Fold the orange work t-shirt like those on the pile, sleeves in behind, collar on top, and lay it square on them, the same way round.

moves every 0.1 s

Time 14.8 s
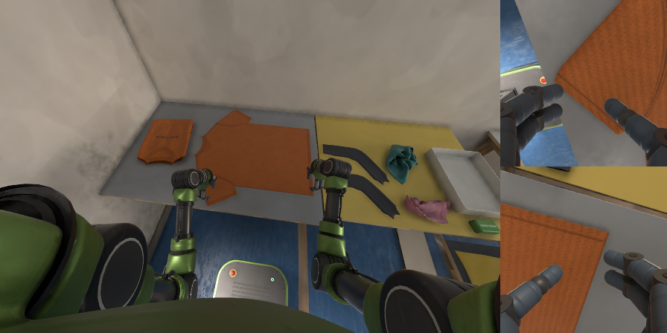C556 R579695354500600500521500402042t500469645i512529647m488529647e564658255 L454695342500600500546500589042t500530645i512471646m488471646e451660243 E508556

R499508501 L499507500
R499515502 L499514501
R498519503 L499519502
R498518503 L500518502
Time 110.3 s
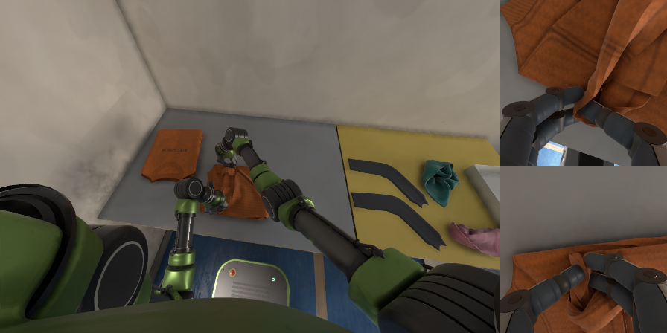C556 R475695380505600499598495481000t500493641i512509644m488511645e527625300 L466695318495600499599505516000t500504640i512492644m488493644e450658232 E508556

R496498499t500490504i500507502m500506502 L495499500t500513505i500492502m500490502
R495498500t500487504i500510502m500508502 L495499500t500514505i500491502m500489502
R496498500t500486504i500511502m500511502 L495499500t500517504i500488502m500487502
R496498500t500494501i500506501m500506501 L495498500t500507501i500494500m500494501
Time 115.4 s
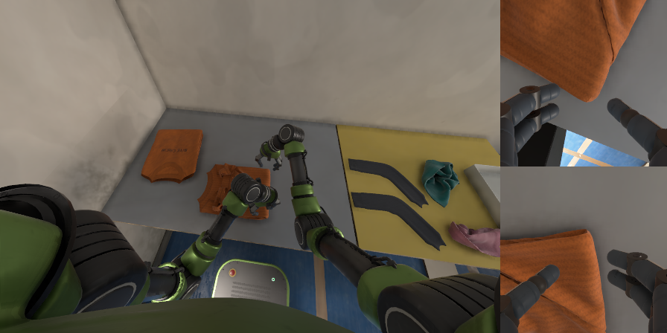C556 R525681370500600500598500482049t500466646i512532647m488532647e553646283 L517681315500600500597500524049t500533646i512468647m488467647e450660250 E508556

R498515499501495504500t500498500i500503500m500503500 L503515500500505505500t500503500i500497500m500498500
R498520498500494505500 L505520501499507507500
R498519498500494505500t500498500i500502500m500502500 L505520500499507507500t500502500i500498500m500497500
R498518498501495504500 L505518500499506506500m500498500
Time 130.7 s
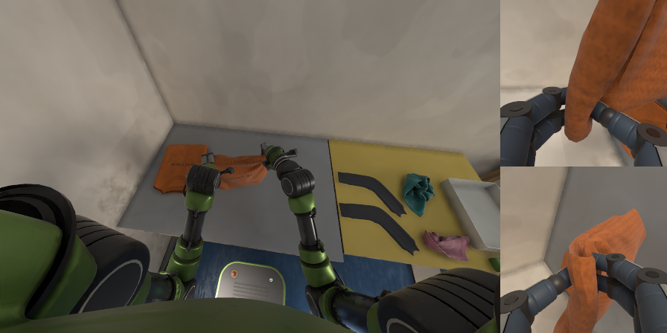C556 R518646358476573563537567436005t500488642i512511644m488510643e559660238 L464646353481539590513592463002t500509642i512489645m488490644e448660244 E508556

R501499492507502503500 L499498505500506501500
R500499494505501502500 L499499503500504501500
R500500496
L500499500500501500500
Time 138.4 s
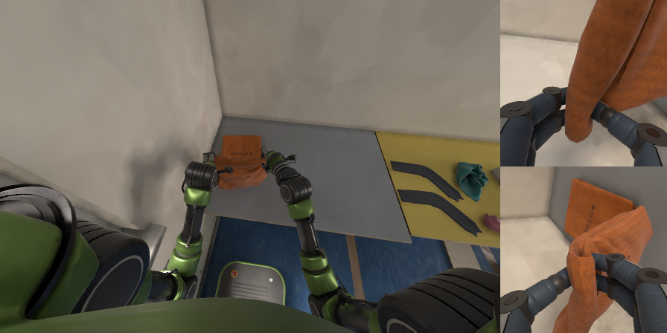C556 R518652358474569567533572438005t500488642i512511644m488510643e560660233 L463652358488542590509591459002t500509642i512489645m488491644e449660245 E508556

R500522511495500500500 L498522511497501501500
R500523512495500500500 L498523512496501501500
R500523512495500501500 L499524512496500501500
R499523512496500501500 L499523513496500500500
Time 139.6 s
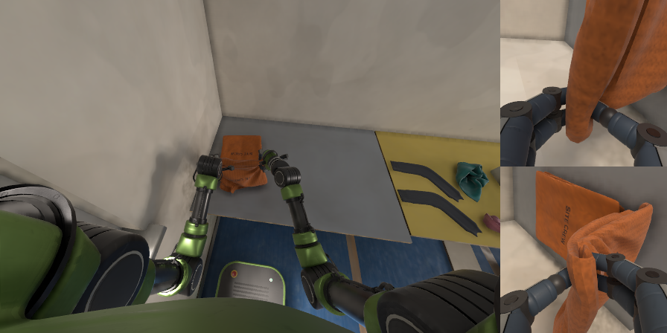C556 R517679375473581552532559426005t500488642i512511644m488511644e556659248 L461679374487554583506584447002t500509642i512489645m488491644e451660256 E508556

R500522517495500501500m500482492 L499523517496501501500
R500522517495500501500 L499522517496501500500
R500522518496500500500 L500522517496500500500
R500522518495500500500 L499522518496500501500
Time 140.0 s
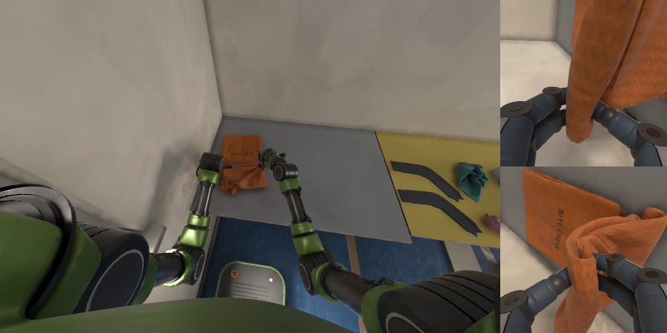C556 R517687381472584547531554422005t500488642i512511644m488511644e555657256 L461687381487558581505582442002t500509642i512489645m488491644e452659262 E508556

R500522519495500500500 L499522519497500501500
R500522519495500501500 L499522519497500501500
R500522519495500501500 L500522519496500501500
R500520518496500501500 L500519518
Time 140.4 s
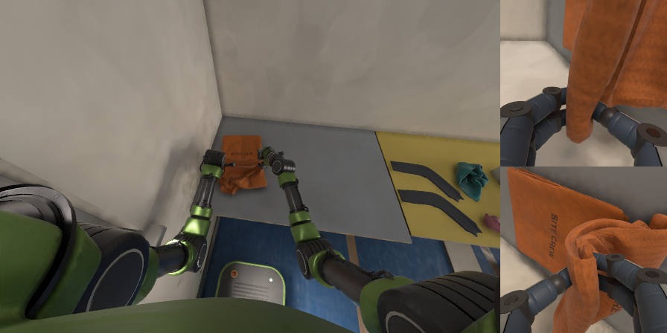C556 R517696389471586541531549419005t500489642i512511644m488511644e554655265 L461696388486561578504579439002t500509642i512489645m488491644e454658269 E508556

R500517517496501500500 L500518516497501501500
R501514514497501500500 L500514513497501500500
R501510511498500500500 L500511510
R501507507498500501500 L500507507499500500500
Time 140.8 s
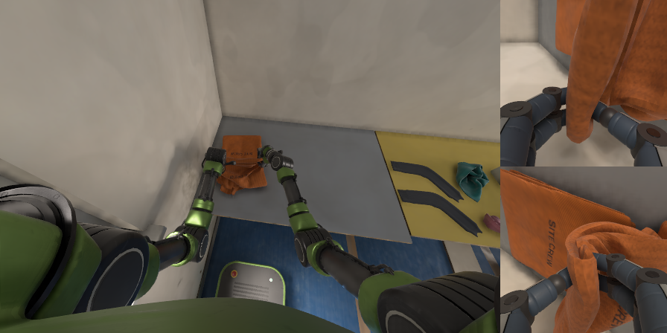C556 R517701394471588538531546417005t500489642i512511644m488511644e553652272 L461701393487563576503577436002t500509642i512489645m488491644e454656276 E508556

R500504503 L500504504
R500501501
L500500500499500500500
R500499499
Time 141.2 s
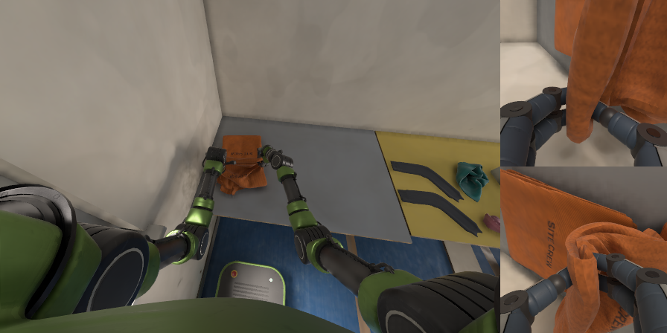C556 R517702395471588537530546416005t500489642i512511644m488511644e553651274 L461702394487564576504577436002t500509642i512489645m488491644e454656277 E508556

hold
hold
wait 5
R500497498500500499500 L500497498
R500494498499500499500 L500494498501500501500
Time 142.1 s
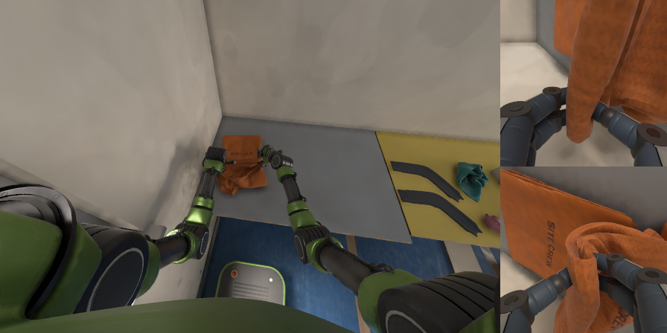C556 R517702395471588537530545416005t500489642i512511644m488511644e553651274 L461702394487564576504577436002t500509642i512489645m488491644e455656278 E508556

R500489496499500498500 L500489497
R501484495498499498500 L500485495502500501500
R500479493497499496500 L500479493502500501500
R500474492497499496500 L501475491503499501500
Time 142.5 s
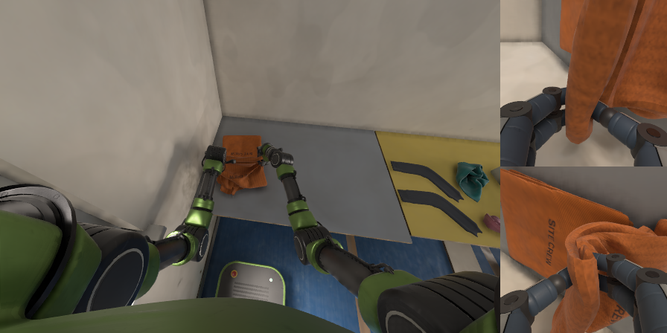C556 R517697393473590535533542416005t500489642i512511644m488511644e552651273 L461697393486562577503578437002t500509642i512489645m488491644e454656276 E508556

R500470491496499495500i500481491 L501470490503499501500
R501468489495498494500t500524487 L501468488503499501500
R501466488495498493500 L500468486504499501500
R500467486495498493500m500481491 L500468485504499502500
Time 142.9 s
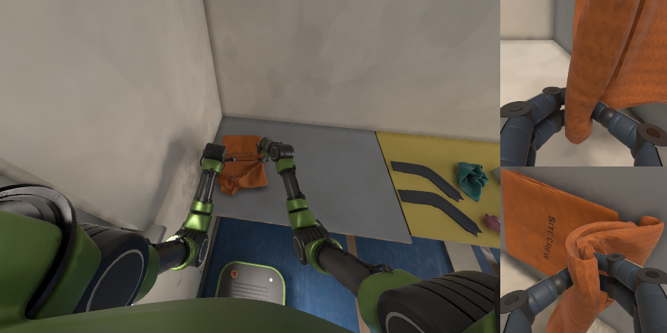C556 R517686390479593529537535414005t500489642i512511644m488511645e552651274 L461686389484559579503580440002t500509642i512489645m488491644e454657272 E508556

R500468485495498493500 L500469485504499502500
R500469484495498494500 L500470484504499502500
R500470483495498494500 L501472483504499501500
R500472483495498494500 L501472482504499501500
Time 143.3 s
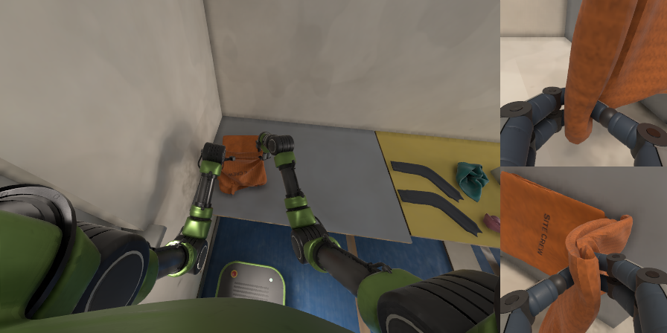C556 R517675384486596523542527413005t500489642i512512645m488512645e550650275 L461675384482555582502583445002t500509642i512489645m488491644e454658268 E508556

R500473482495498493500 L501474481504499501500
R500474481495498493500m500480491 L500474481504499502500
R500475480495498493500 L500476480504499502500
R500476479495498493500 L500477479504499502500
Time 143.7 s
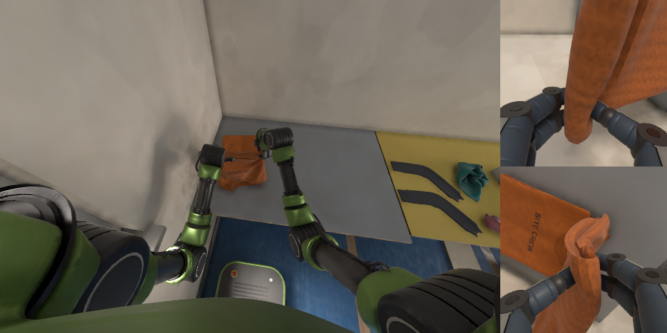C556 R517666378494598517546518413005t500490642i512512645m488512645e548649276 L461666377480550584501586449002t500509642i512489645m488491644e453659263 E508556

R500477478495498493500i500479490 L500478478504499502500
R500479478495498493500 L500479477504499502500
R500480477495498494500 L501480476504500501500
R500481476495498494500 L501482475503499501500
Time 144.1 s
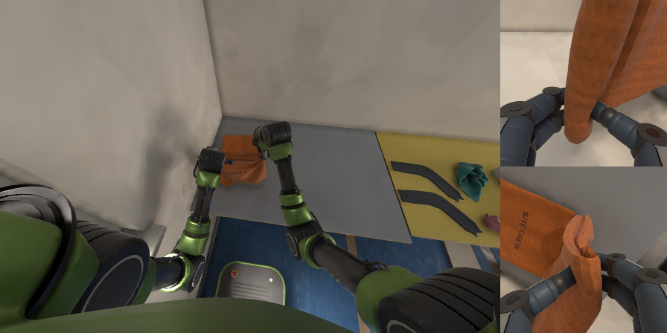C556 R517658370502599511550509414005t500490642i512512645m488512645e546649277 L461658369479546586500588453002t500509642i512489645m488491644e452660257 E508556

R500482475495498493500 L500483474503499501500
R500483474495498493500m500479490 L501484474504499502500
R500484473495498493500t500523487 L500485473504499502500
R500486473495498493500 L500486472504499502500
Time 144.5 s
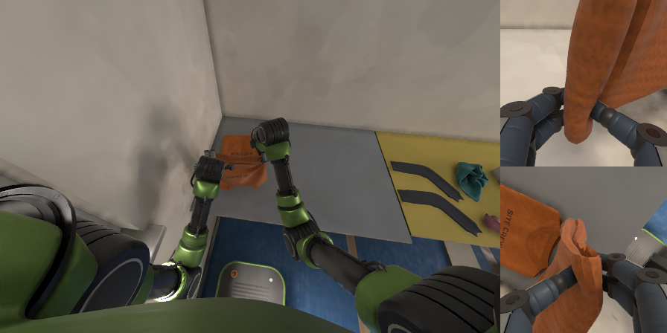C556 R517653362509599506552501415005t500490642i512513645m488512645e544648277 L461653361477542588499590456002t500509642i512489645m488491644e450660250 E508556

R500488474495498494500 L500488473504499501500
R500490475496499495500 L501490475503499501500
R500492479496499495500 L500492479503499501500
R500494483497499496500 L501494483502500501500
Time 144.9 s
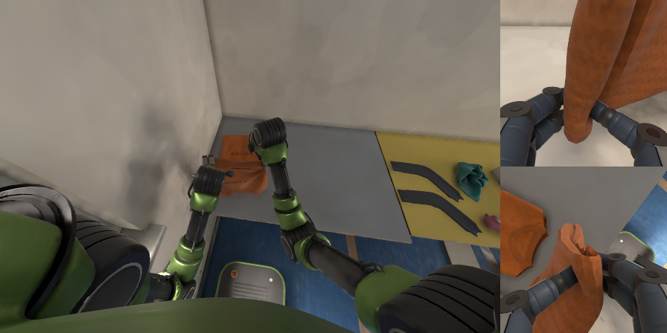C556 R517649353516599501553492416005t500490642i512513646m488512645e542648276 L461649352476538589499592460002t500509642i512489645m488491644e447660243 E508556

R501495488498499497500 L500496488502500501500
R501497492 L501497492
R501498495
hold
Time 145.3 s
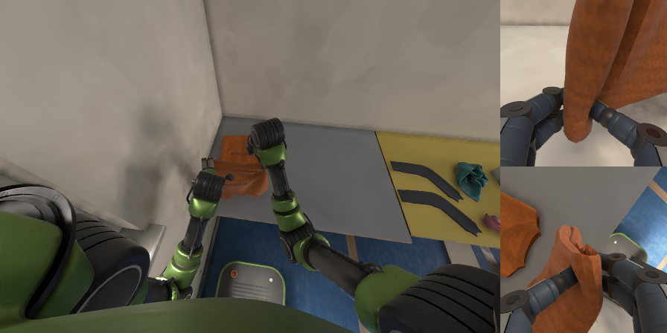C556 R517647349520598499554489417005t500491642i512513646m488512645e541648276 L461647348475536590498592462002t500509642i512489645m488491645e446659240 E508556

hold
hold
hold
hold
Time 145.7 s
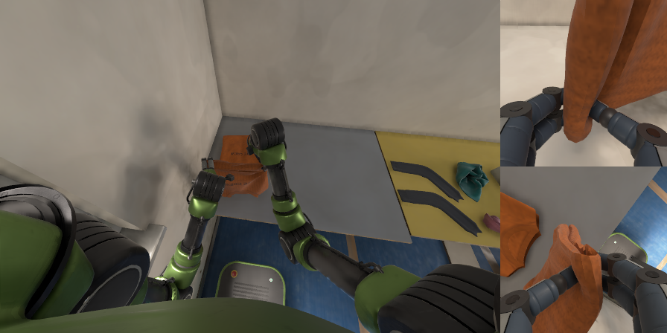C556 R517647349520598499554489417005t500491642i512513646m488512645e541648276 L461647348475536590498592462002t500509642i512489645m488491645e445659240 E508556

hold
hold
hold
hold
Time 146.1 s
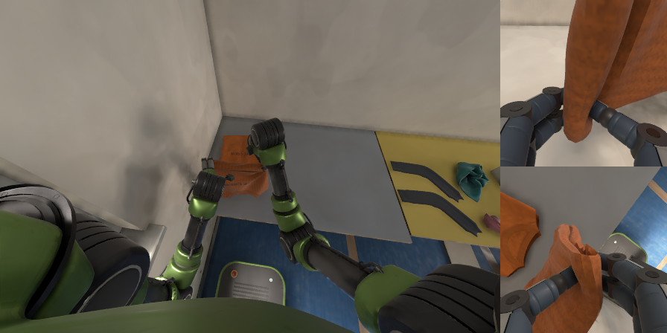C556 R517647349520598499554489417005t500491642i512513646m488512645e541648276 L461647348475536590498592462002t500509642i512489645m488491645e445659240 E508556

hold
hold
hold
hold
hold
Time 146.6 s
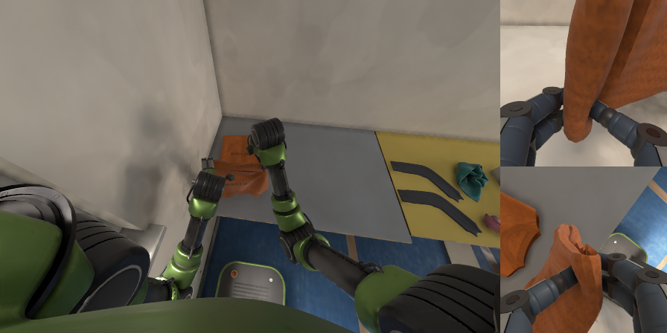C556 R517647349520598499554489417005t500491642i512513646m488512645e541648276 L461647348475536590498592462002t500509642i512489645m488491645e445659240 E508556

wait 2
R501502499501500501500 L500502499499501499500
R501505500502500502500 L500505500498502498500
R501510500504500504500 L499509501497503497500
R501513500506499506500 L500512501495504495500
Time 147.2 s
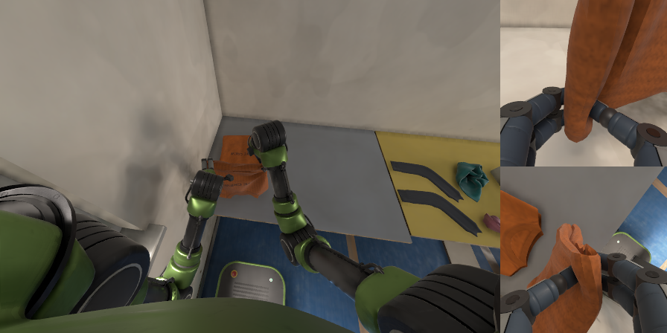C556 R517649349517599502554492416005t500491642i512513646m488512645e542650274 L461649348478539589499592460002t500509642i512489645m488491645e446659239 E508556

R502516500507499508500 L500515502494505494500
R502516501508500508500 L500515502494506494500
R502517502508500508500 L500516502494506494500
R501517501508499508500 L499516502494506494500
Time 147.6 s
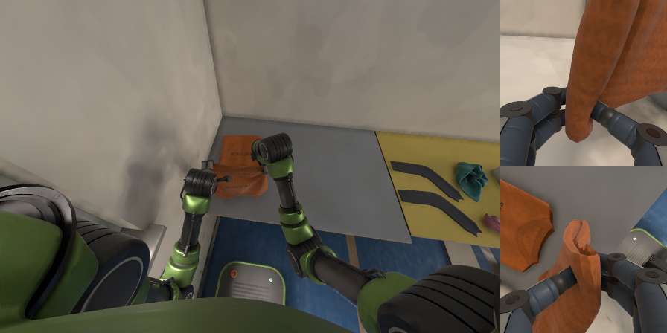C556 R517655350507599511555505416005t500490642i512513646m488512645e547654266 L461655350487547587503588453002t500509642i512489645m488491644e447659239 E508556

R501517501508499508500 L499516503494505494500
R501516501508500508500 L500515503495505494500
R501513501507500507500 L500512502495504495500
R501509500505500505500 L500509501496503496500
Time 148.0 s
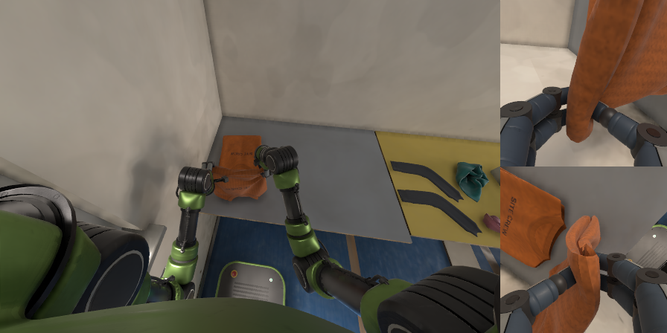C556 R517661351498598520554518418005t500490642i512512645m488512645e552657257 L461662351497554584507584446002t500509642i512489645m488491644e448659240 E508556

L500504500498502498500
R500501499
R500500499
hold
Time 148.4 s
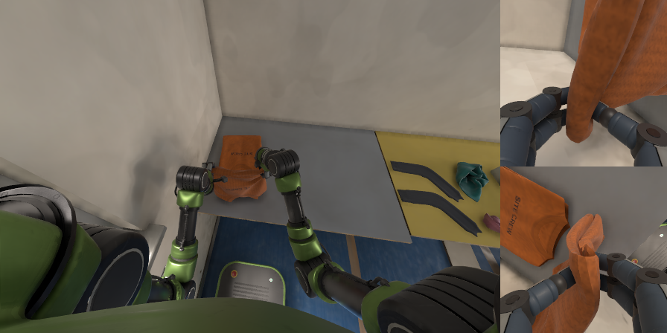C556 R517663352496597522554521418005t500490642i512512645m488512645e552657255 L461663351499555583507583445002t500509642i512489645m488491644e449659240 E508556

hold
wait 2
R501499499501499500500
hold
hold
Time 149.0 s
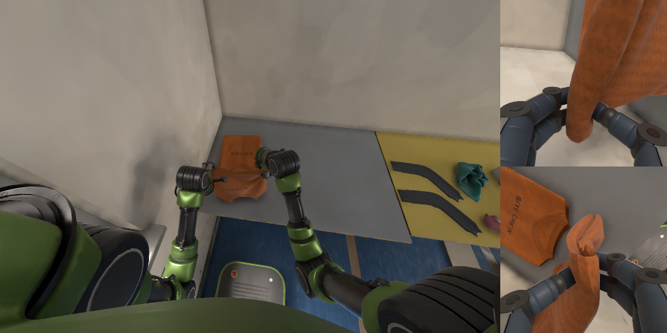C556 R517663352495597523554522419005t500490642i512512645m488512645e553657255 L461663351499555583507583445002t500509642i512489645m488491644e449659240 E508556

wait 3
R497499500 L497499500
R495499502 L495499502
R491499504 L491500504
R490499506 L489500505
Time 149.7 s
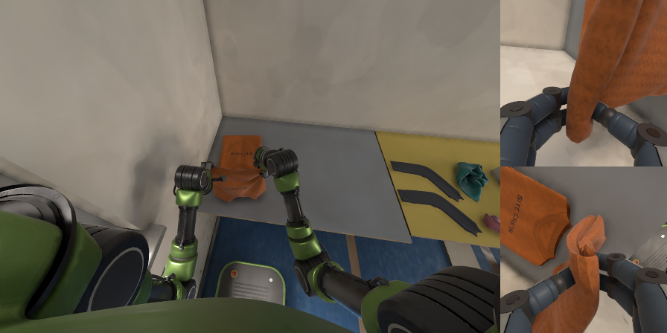C556 R515663353495597523554522419005t500490642i512512645m488512645e552657256 L459663352499555583507583445002t500509642i512489645m488491644e449659241 E508556

R488499506 L488499506
R489499506 L489498506
R490499505 L491499505
R493499504 L492499504
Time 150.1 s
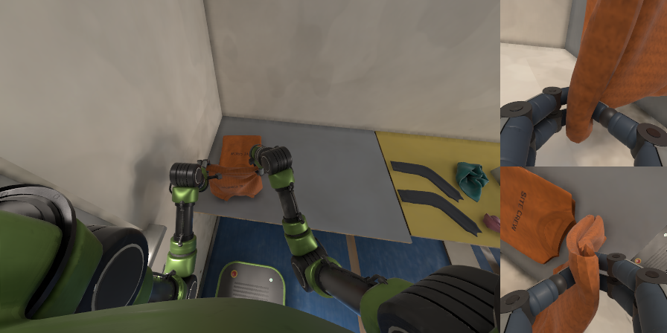C556 R511663355496597523554521419005t500490642i512512645m488512645e550656259 L455663355499555583507583445002t500509642i512489645m488491644e450660243 E508556

R496499502
hold
L500499499
R500499498
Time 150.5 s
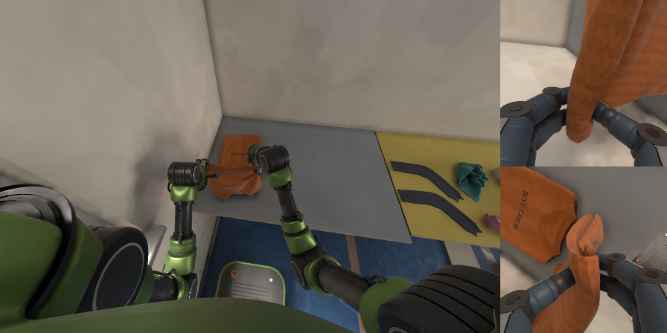C556 R510663356496597523554522419005t500490642i512512645m488512645e549656260 L454663356499555583507583445002t500509642i512489645m488491644e450660244 E508556

hold
hold
hold
hold
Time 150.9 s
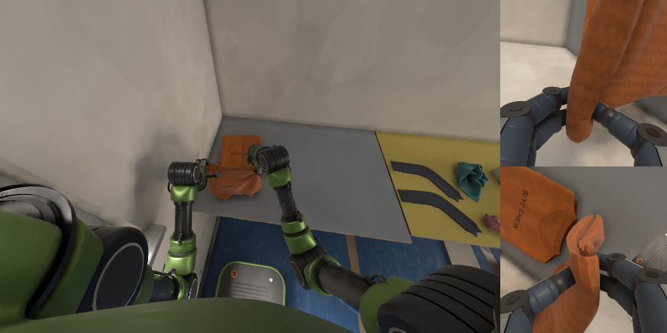C556 R509663356495597523554522419005t500490642i512512645m488512645e549656260 L454663356499555583507583445002t500509642i512489645m488491644e450660244 E508556

B503500500
B512500500
B524500500
B534500501
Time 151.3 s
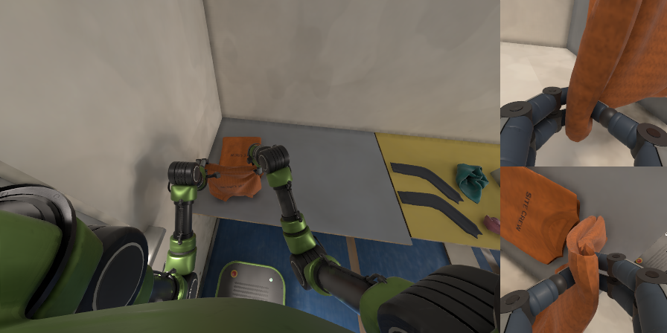C556 R510662357496597523554522419005t500490642i512512645m488512645e550656264 L454662357499555584507583445002t500509642i512489645m488491644e451660248 E508556

B543500501
B549500501
B552500500
B551500500
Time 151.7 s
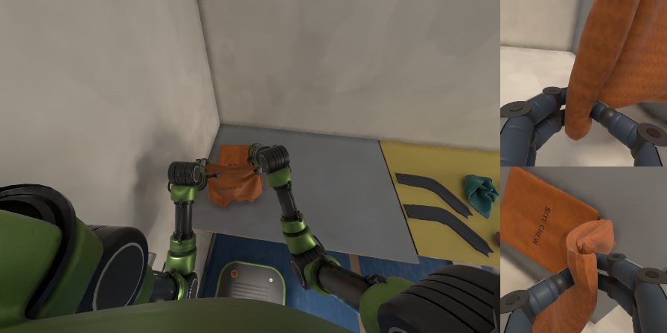C556 R509663356495597523554522419005t500490642i512512645m488512645e550656263 L454663356499555583507583445002t500509642i512489645m488491644e450660247 E508556

B549500501
B543500501
B536500500
B526500500
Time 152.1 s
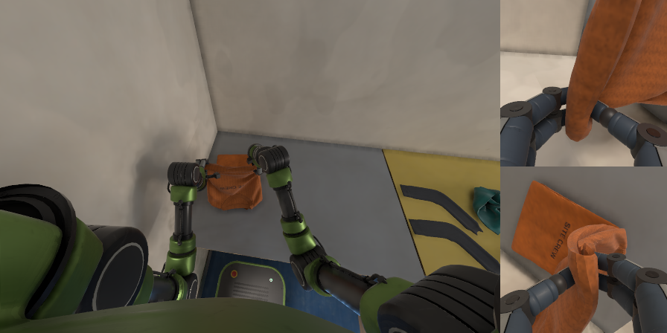C556 R509663355495597523554522419005t500490642i512512645m488512645e549656258 L454663355499556583507583445002t500509642i512489645m488491644e450660242 E508556

B515500500
hold
hold
hold
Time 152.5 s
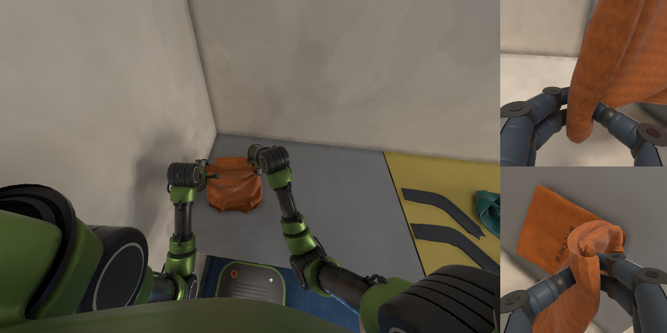C556 R509663355495597523554522419005t500490642i512512645m488512645e549656258 L454663354499556583507583445002t500509642i512489645m488491644e450660241 E508556

hold
hold
hold
hold
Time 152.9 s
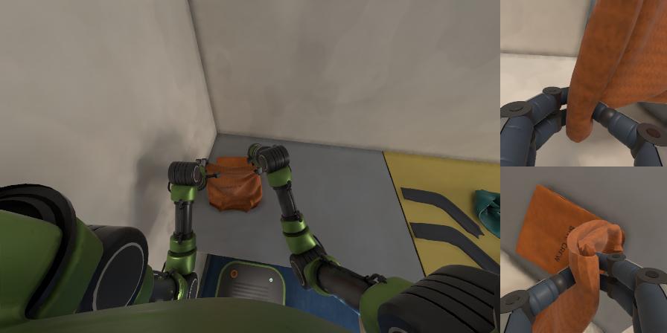C556 R509663356495597523554522419005t500490642i512512645m488512645e549656260 L454663356499555583507583445002t500509642i512489645m488491644e450660244 E508556

hold
hold
hold
hold
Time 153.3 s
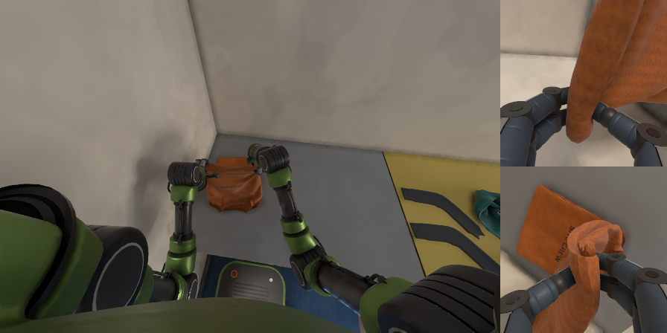C556 R509663356495597523554522419005t500490642i512512645m488512645e549656260 L454663355499555583507583445002t500509642i512489645m488491644e450660244 E508556

hold
hold
hold
hold
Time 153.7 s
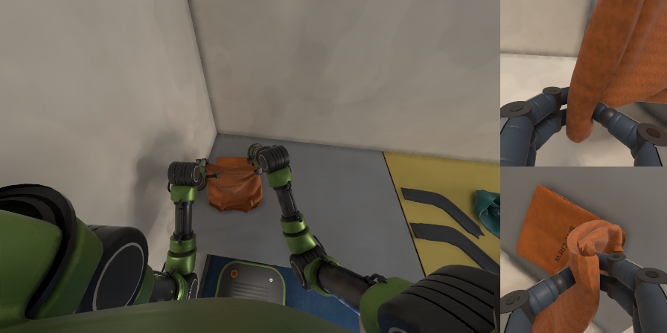C556 R509663356495597523554522419005t500490642i512512645m488512645e549656260 L454663356499555583507583445002t500509642i512489645m488491644e450660244 E508556

hold
hold
hold
hold
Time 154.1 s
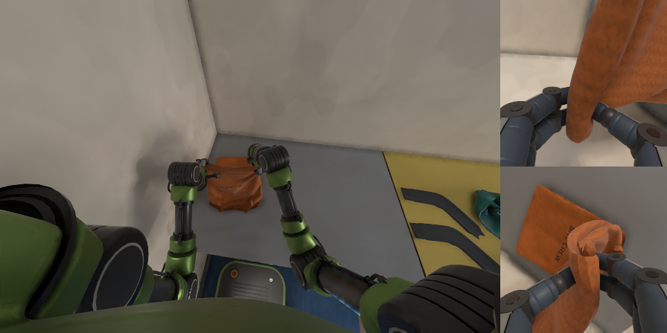C556 R509663356495597523554522419005t500490642i512512645m488512645e549656260 L454663356499555583507583445002t500509642i512489645m488491644e450660244 E508556

hold
hold
hold
hold
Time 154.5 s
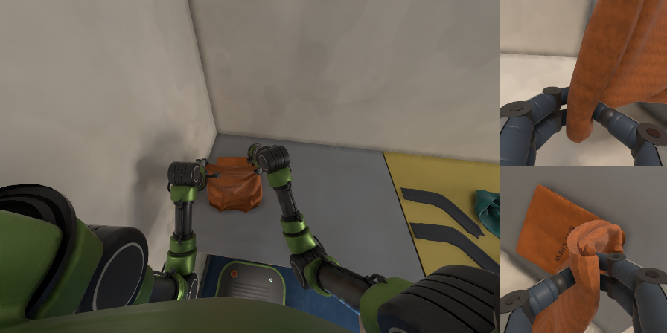C556 R509663356495597523554522419005t500490642i512512645m488512645e549656260 L454663356499555583507583445002t500509642i512489645m488491644e450660244 E508556

hold
hold
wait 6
R500500500 L500500500
R501501502501500501500 L500501502
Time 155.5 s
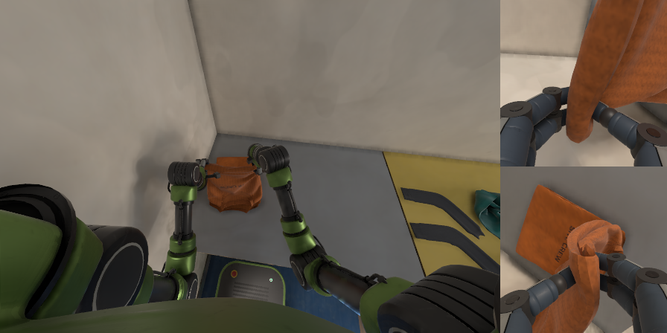C556 R509663356495597523554522419005t500490642i512512645m488512645e549656260 L454663356499555583507583445002t500509642i512489645m488491644e450660244 E508556

R501504505502500502500 L500504506500500501500
R501507508503501502500 L501507510500500502500
R501510511503501503500 L501510514
R501512514504501504500 L500512516501500503500
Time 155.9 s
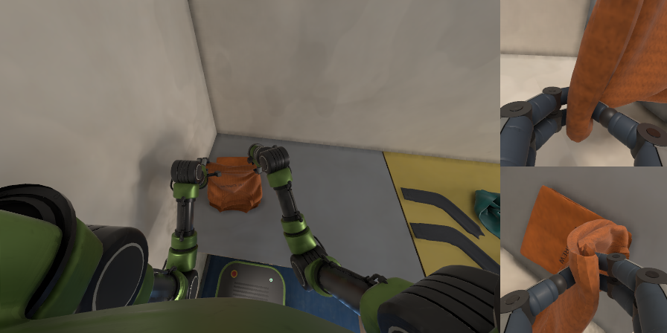C556 R509665359493596525553525419005t500490642i512512645m488511645e550656259 L454665359498555583506583445002t500509642i512489645m488491644e450660246 E508556

R501513515504501504500t500524486 L500513518501500503500
R501514515504501504500 L500514518501500503500
R500514515504501505500 L500514518500500503500
R501515516505501505500 L501515518501500503500
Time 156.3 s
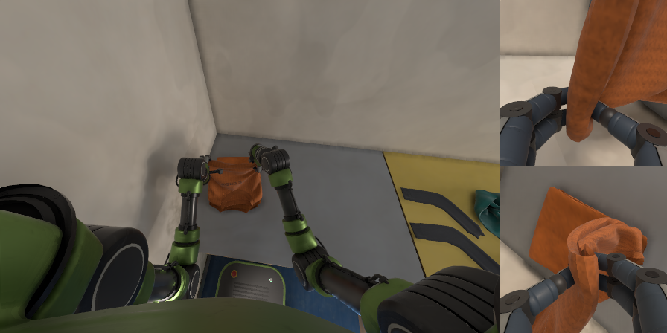C556 R509670365489595529551531420005t500490642i512512645m488511645e551656259 L454670366496555584503584446002t500509642i512489645m488491644e450660250 E508556

R501516516505501505500 L501515518501500503500
R501516516505501504500 L500516517
R500516515505502504500 L500515517500500503500
R501516515505502504500 L500516517500500503500
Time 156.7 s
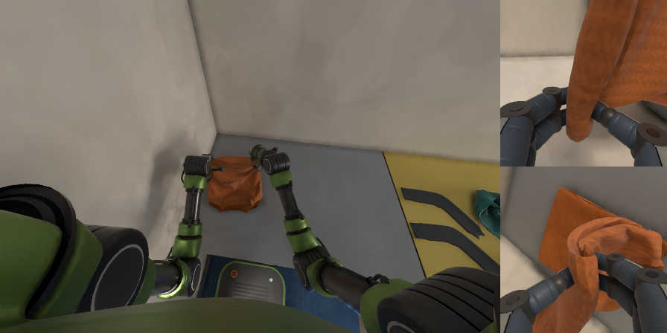C556 R509676371484592535548538421005t500490642i512512645m488511645e552656259 L454676373494554584501584446002t500509642i512489645m488491644e451660255 E508556

R501517515505501505500 L500517516501501503500
R501517515504501505500 L500517516501501503500
R501517514504501505500 L500517516501500503500
R501518514505501504500 L501517516500500503500
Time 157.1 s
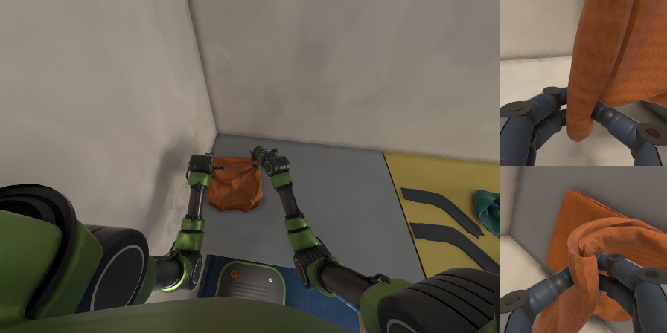C556 R509683378479589540544545422005t500489642i512512645m488511645e552656260 L454684380492553584497585447002t500509642i512489645m488491644e451660259 E508556

R501518514505501504500 L501517515500500503500
R501518513504501504500 L501517514
R500516512504501504500 L500516512501500502500
R500513509503501504500 L500513510501500502500
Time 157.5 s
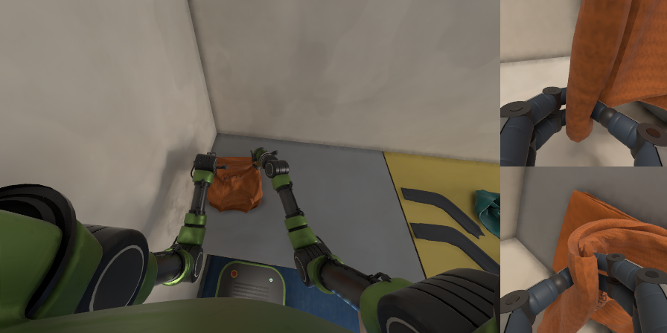C556 R509690383475586545540551424005t500489642i512511645m488511645e552656261 L454690386491553585494585447002t500509642i512489645m488491644e452659263 E508556

R500509506503501503500 L500509506
R501505503 L500505503500500501500
R501502501 L500502501
hold
